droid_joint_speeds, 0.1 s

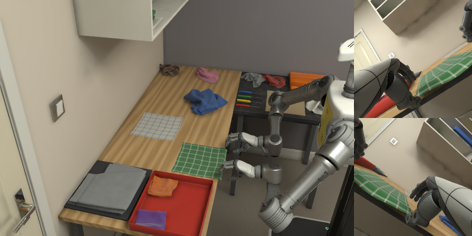R joints 39 44 -95 117 -47 -91 110, 536 -115 28, 72 0 -69, 69 1 72, 45, tips 14 20 134, 25 81 135, 7 82 135, -11 82 132. L joints 38 42 -94 116 -47 -92 109, 534 107 28, 72 1 -69, -69 -1 -72, 46, tips 14 -20 134, 25 -81 135, 6 -81 135, -11 -82 132. Torso joints 679. Base. Camera 428 1484 1195, 21 -82 -53, -97 -25 0

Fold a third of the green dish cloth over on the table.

[-0.05, -0.11, -0.16, -0.45, -0.55, -0.12, 0.32, 0.57, 0.000, 0.000, 0.000, 0.000, 0.000, 0.000, 0.000, 0.000, 0.000, 0.000, 0.000, 0.000, -0.07, -0.09, -0.10, -0.39, -0.48, -0.06, 0.28, 0.56, 0.000, 0.000, 0.000, 0.000, 0.000, 0.000, 0.000, 0.000, 0.000, 0.000, 0.000, 0.000, -0.011, 0.000, 0.000, 0.00]
